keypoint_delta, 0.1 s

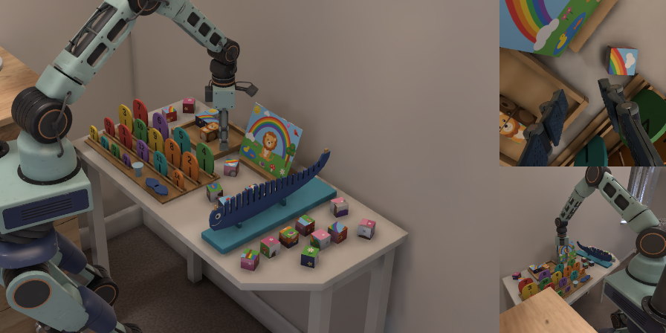R -60 1233 2000, 0 100 0, 7 0 -100, 44. Base. Camera 1312, 1 55 83, 100 -1 0

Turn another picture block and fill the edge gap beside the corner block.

R519500454516501497484499499 B500500500
